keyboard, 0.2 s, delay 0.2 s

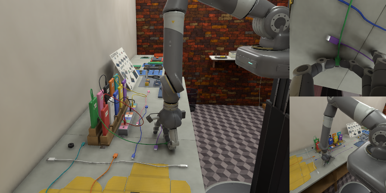R 97 531 850, -1 100 7, -23 -7 97, 10, tips 0 -19 157, 30 106 171, 0 15 159, -30 106 171. Base. Camera 1338, 0 34 94, 100 1 0

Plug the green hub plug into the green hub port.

> r1 s1 z2 thumb 0 -4 2 index 0 4 -2 middle 0 6 2 ring 0 2 -2
